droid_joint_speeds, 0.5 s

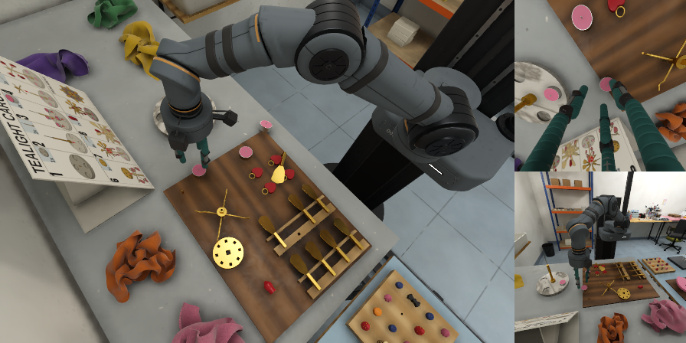R joints -11 57 55 63 -21 71 -72, 550 -321 74, 1 -3 -100, -12 99 -3, 52. Torso joints 712. Base. Camera 703 23 700, -35 -29 -89, -75 66 8

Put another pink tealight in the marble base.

[-0.02, -0.03, 0.06, 0.02, 0.03, -0.05, -0.06, 0.60, 0.000, 0.000, 0.000, 0.000]
